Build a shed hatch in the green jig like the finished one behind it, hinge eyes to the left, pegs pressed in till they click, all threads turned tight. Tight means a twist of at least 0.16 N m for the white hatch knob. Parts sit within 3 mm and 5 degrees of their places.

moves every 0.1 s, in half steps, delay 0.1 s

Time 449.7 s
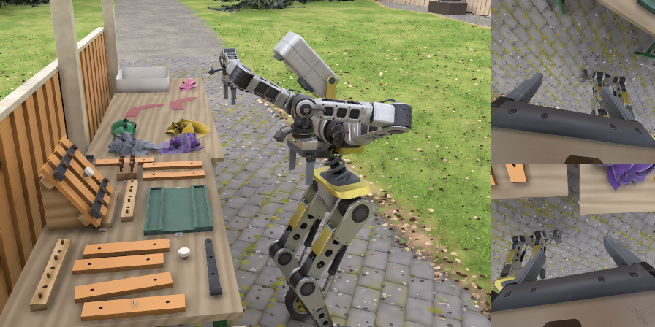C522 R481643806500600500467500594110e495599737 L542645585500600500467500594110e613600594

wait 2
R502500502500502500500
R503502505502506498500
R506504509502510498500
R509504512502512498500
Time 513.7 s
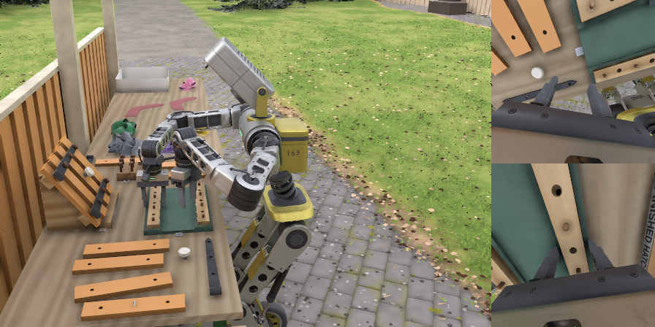C522 R417699642500600500401500486056e431642713 L451672591500600500536499593057e497638541

R505462550502528500500 L408534463500464500500
R510468582500546500519 L410544463498464502500
R513474595500554500500 L413552466498466502500
R514482599500556500500e508488601 L417558467498468500500
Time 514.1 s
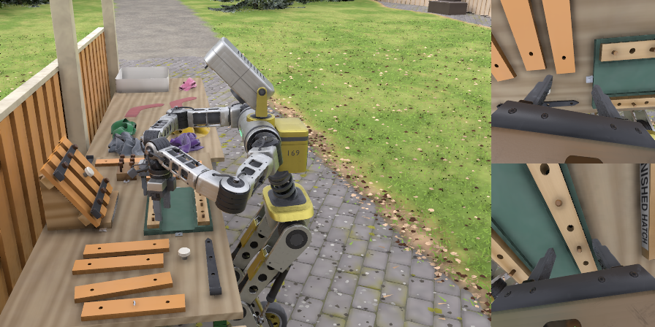C522 R419691655500600500401500512075e430640729 L430680583500600500509500600076e488643545

R514490599500556500500 L426560469498472502500
R514496601500558498500 L437556475498476502500e471512517
R516502601500558498500 L453544482500482502500
R514506601500558500500 L466532487500486502500
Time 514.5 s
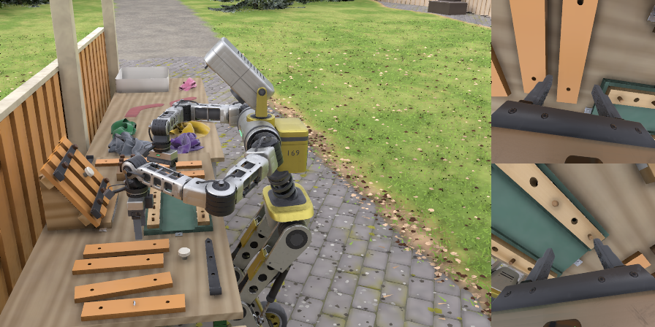C522 R422689678500600500415500553075e436639752 L415693577501600500489500599076e481646549

R514506601502556500500 L484518493
R514506599502556498500
R514506599500558500500 L500500500
R514508599500556500500
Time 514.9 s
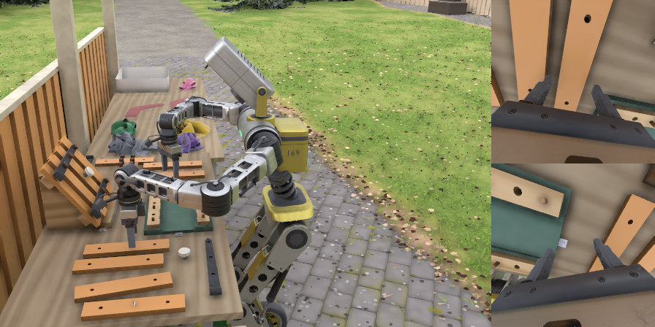C522 R425690700500600500446500584075e448640772 L412696576500600500484500599076e480647550

R514512589500550500500
R511518577502544500500
R506524556502532500500
R506524536500520500500
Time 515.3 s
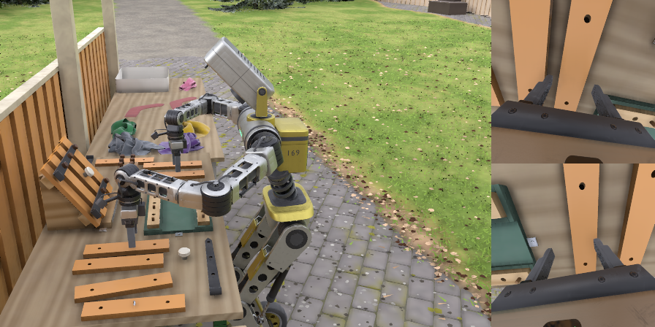C522 R428693719499600500480500598075e461641784 L412696576500600500485500599076e480647550

R502516518500510500500
hold
R500500500
hold
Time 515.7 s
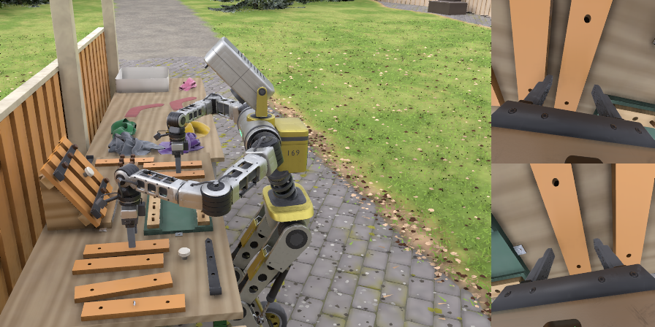C522 R429696722500600500487500599075e464641785 L412696576500600500485500599076e480647550

L500502500
L500516498
L499530496
L498532498
L498528500
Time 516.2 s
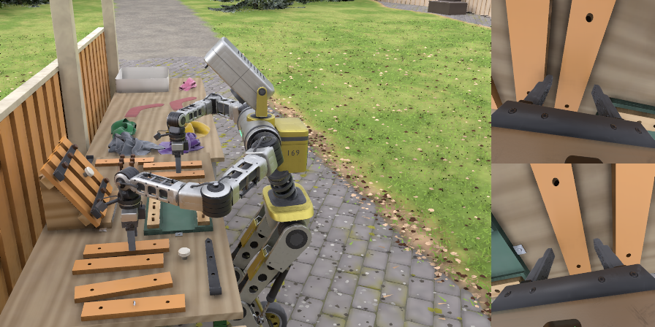C522 R429696722500600500487500599075e464641785 L412700575500600500484500599076e480649550

L500520500
L500510500
L500504500
hold
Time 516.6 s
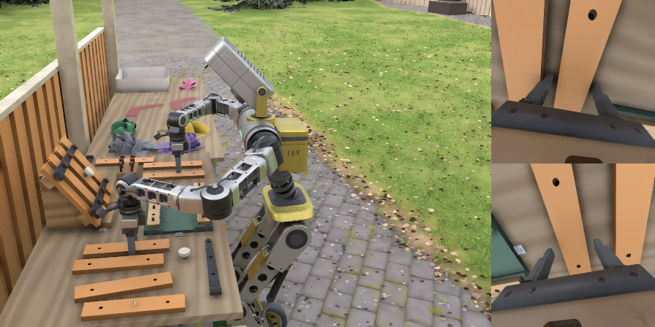C522 R429696722499600500487500599075e464641785 L412704575500600500484500599076e480650550

L500500500500498500460
L500500500500498500460
L502500500500500500460
L502500500500500500490
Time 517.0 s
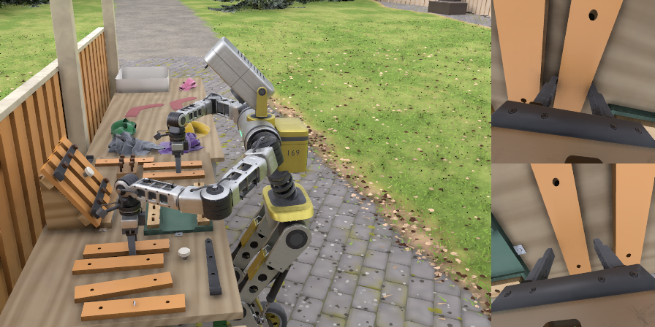C522 R429696722499600500487500599075e464641785 L412704575500600500484500599055e480650550

L502498502498500500490
L510482506498500500490
L521466514
L546460533
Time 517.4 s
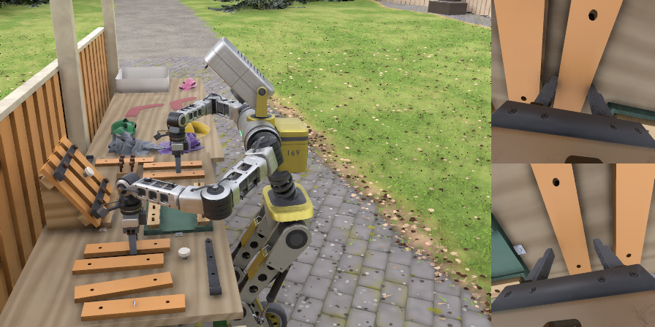C522 R429696722500600500487500599075e464641785 L414702576499600499484501599055e481648549

L567462553
L573464564502502498500
L571466570502502498500
L562468576
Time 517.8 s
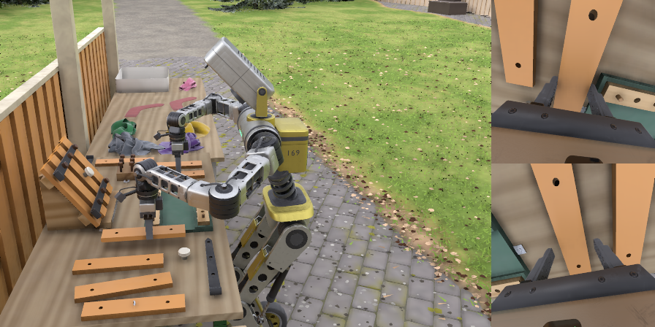C522 R429696722500600500487500599075e464641785 L428694588500600500485500599055e486647546

L555470582e483488506
Re498494500 L548474588e465492518
L541480593e451502527
L532488599e435504541
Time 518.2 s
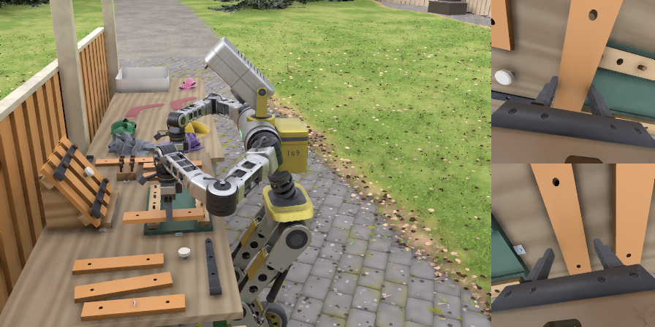C522 R429696722499600500487500599075e464640785 L440687606500600499485501599055e479646550

L522494602500502500500
L514506593
L508516580502502500500e444504553
L503522559e463496537
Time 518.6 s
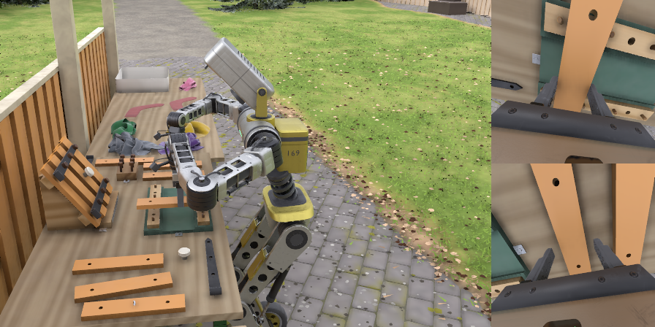C522 R429696722499600500487500599075e464640785 L445688627500600499486501599055e465647562

L500522537e477496526
L500514518
hold
hold
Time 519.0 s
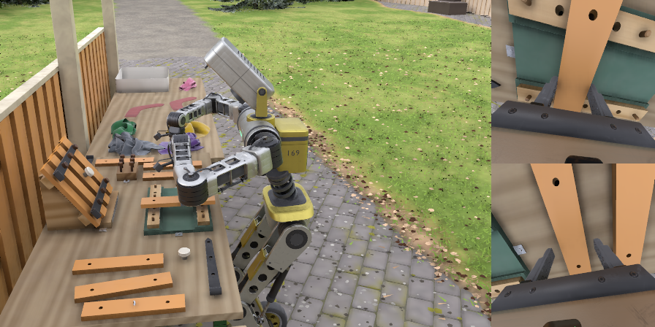C522 R429696722500600500487500599075e464640785 L445691635500600500486500599055e461647565

hold
L498502498
L494506499498498500500
L496512499
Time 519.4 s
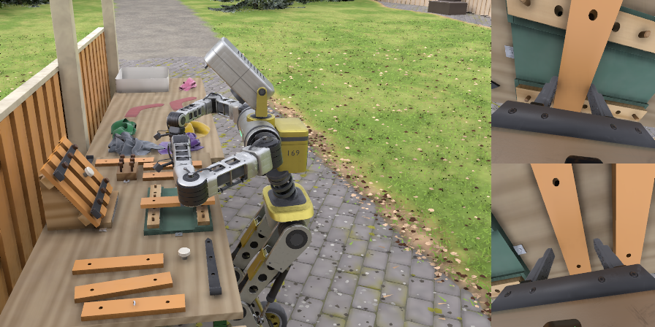C522 R429696722499600500487500599075e464640785 L444692634500600500486500599055e462647565

L498516500
L500518500
L500514500
L500508500
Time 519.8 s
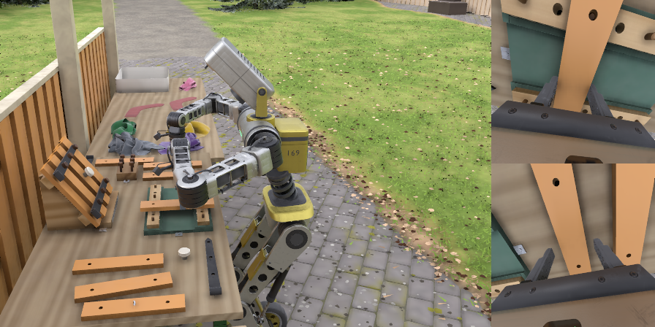C522 R429696722500600500487500599075e464640785 L444695634500600499485501599056e462649565

L500502500500500502500
hold
hold
R498516498 L500502500500500500517
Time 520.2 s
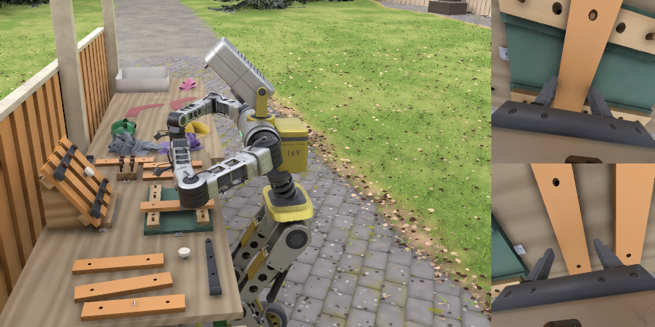C522 R429696722499600500487500599075e464640785 L444696634500600500485500599055e462649565

R498532498 L500498500
R498534498 L500478498
R500528498 L495458489
R500520500500498500500 L484462454500498502500
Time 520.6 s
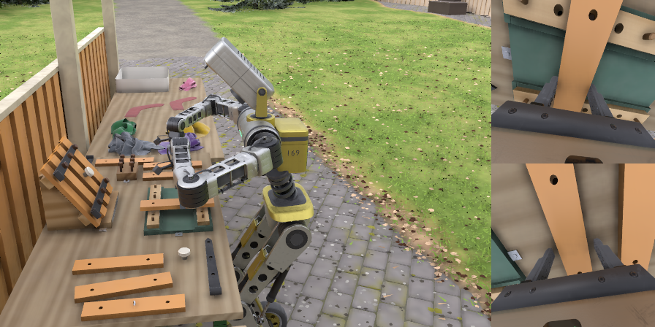C522 R428703722500600500487500599075e463643785 L444691634500600500485500599072e462647565

R500510500500498500460 L474478418500496500503
R500502500500500500460 L469492398500496500500
R500498498500500500460 L466498395
R503482493500500500490 L468502394498496500500
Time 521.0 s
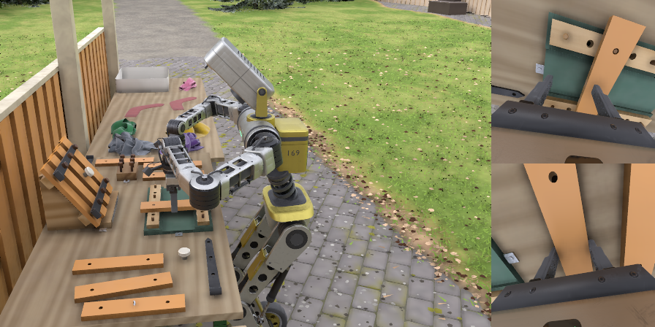C522 R428704722500600500486500599055e463643785 L438688616499600500483500599075e471645555

R504464481500500500490 L468504394
R510458451500500500490 L470504394500496500500e553486470
R516460423 L470502394500496500500
R517464410 L472502393500496500500
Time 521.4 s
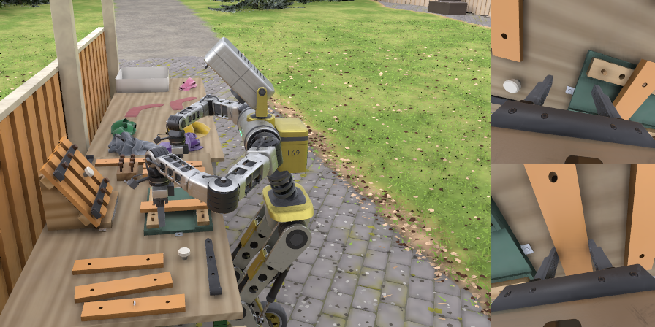C522 R430696712500600500486500599055e455642779 L430689589500600500480500598075e487642545

R519466410e436488434 L475504395498496500500
R519468410e439486427 L477504395498496500500
R519468408e441484421 L478504392500496500500
R518474406 L478504392500496500500
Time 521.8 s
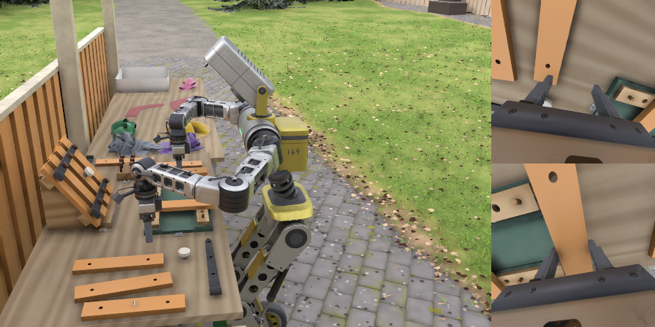C522 R434689691500600500486500599055e441639763 L425690566500600500476500597075e493641543

R518478406 L481500394498496500500
R520488405 L486502392498496500500
R520496407 L491504393
R518506414 L495512403500498500500
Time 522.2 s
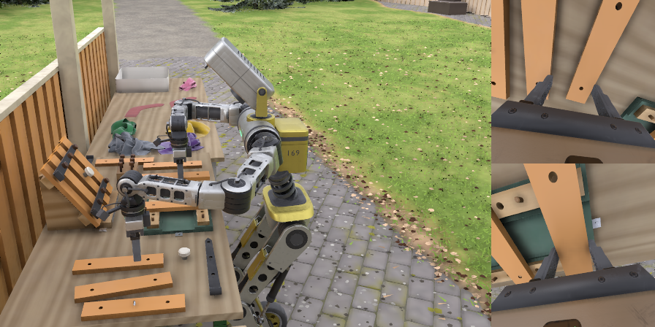C522 R439686670500600500486500599055e432638742 L421690542500600500474500597075e493641543

R514516425 L498518416498496500500
R511522446 L501522438
R507522466 L502522461
R502514483 L500514482
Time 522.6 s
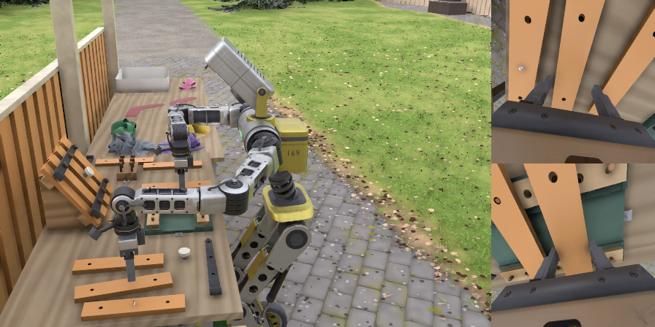C522 R441690657500600500486500599055e430640729 L421695527500600500472500596075e491643543

R501504496 L501506494
hold
hold
R500504500
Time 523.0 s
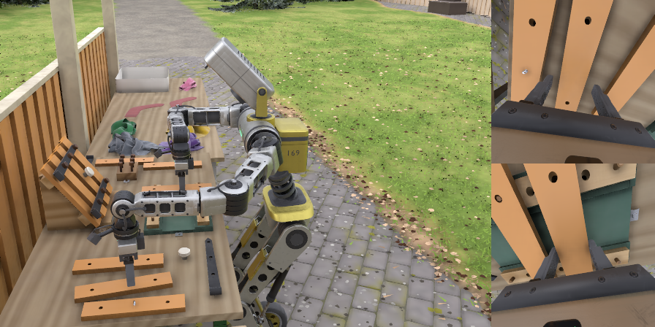C522 R441691657500600500486500599055e430640728 L421696526500600499472501596075e491643544

R500510500
R500514500
R500518500
R500518502502500500500
